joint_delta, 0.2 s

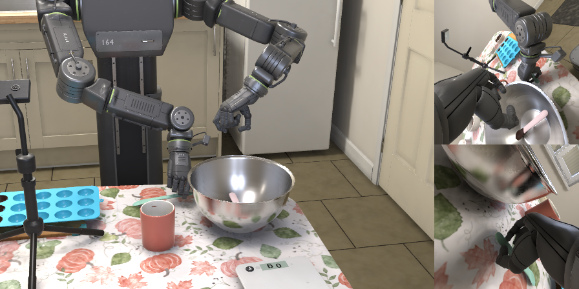R joints 60 -5 -103 69 -155 76 -89, 501 101 19, 2 -13 -99, 100 -1 2, 4, tips 15 26 90, 15 50 91, 5 37 59, -8 33 53, -17 33 47. L joints 60 54 -59 89 103 -70 -67, 535 226 206, 14 -1 -99, -1 100 -2, 16, tips 14 -19 91, 14 -59 92, 5 -37 62, -8 -34 56, -17 -33 50. Torso joints 755. Camera 1895 -89 772, -90 18 -39, 19 98 1

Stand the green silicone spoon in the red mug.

R549568530637518518558496t500504499i501496498m500500498r500500498l500500499 L501500500501500499501500t500500500i500500500m500500500r500500500l499500500
